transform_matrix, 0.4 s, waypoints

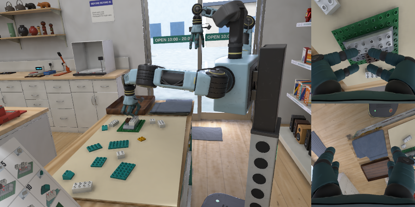R 359 -310 426, 0 0 -100, 0 100 0, 112, tips 19 -66 131, 19 66 131, -19 66 131, -19 -66 131. L 582 146 65, 0 0 -100, -5 100 0, 16, tips 19 16 109, 19 -16 108, -19 -16 108, -19 16 109. Base. Camera -171 1039 518, 52 -80 -31, -85 -53 -6
right matrix: -1.000 -0.001 -0.002 0.359 -0.001 1.000 0.002 -0.310 0.002 0.002 -1.000 0.426; gripper: 0.112; thumb: 0.019 -0.066 0.131; index: 0.019 0.066 0.131; middle: -0.019 0.066 0.131; ring: -0.019 -0.066 0.131
left matrix: -0.999 -0.049 0.004 0.582 -0.049 0.999 0.004 0.146 -0.004 0.003 -1.000 0.065; gripper: 0.016; thumb: 0.019 0.016 0.109; index: 0.019 -0.016 0.108; middle: -0.019 -0.016 0.108; ring: -0.019 0.016 0.109
base: 0.000 0.000 0.000

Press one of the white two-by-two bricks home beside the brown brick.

right matrix: -1.000 0.000 -0.001 0.360 -0.001 1.000 0.002 -0.311 0.001 0.002 -1.000 0.426
left matrix: -0.864 0.504 0.000 0.533 0.504 0.864 -0.005 0.092 -0.002 -0.004 -1.000 0.065; gripper: 0.017; thumb: 0.019 0.017 0.110; index: 0.019 -0.016 0.109; middle: -0.019 -0.016 0.109
base: 0.000 0.000 -0.001
